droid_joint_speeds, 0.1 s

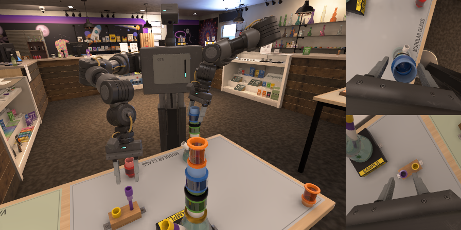R joints 92 16 -104 61 -63 -5 -51, 726 -187 150, 35 4 -93, 11 -99 0, 48. L joints 114 23 -109 130 -56 -1 -48, 428 85 232, 13 -26 -96, -90 -43 0, 76. Torso joints 763. Base. Camera 1200 -55 561, -92 4 -38, 6 100 -3

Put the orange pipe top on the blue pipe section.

[0.00, 0.00, 0.00, 0.00, 0.00, 0.00, 0.00, 0.57, 0.20, 0.43, 0.02, 0.39, -0.11, 0.07, 0.24, 0.31, 0.000, 0.000, 0.000, 0.00]
